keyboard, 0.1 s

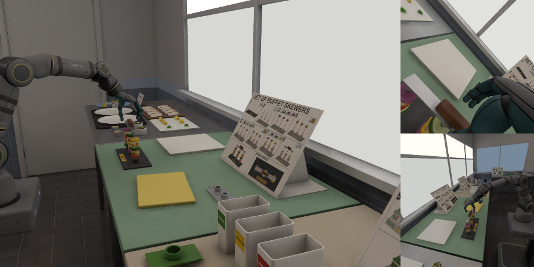R -288 300 1414, 0 100 0, 94 0 34, 50, tips 13 8 105, 18 70 105, 4 71 106. Base. Camera 473, 0 25 97, 100 1 0

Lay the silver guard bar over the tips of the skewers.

> a8 r12 s10 z6
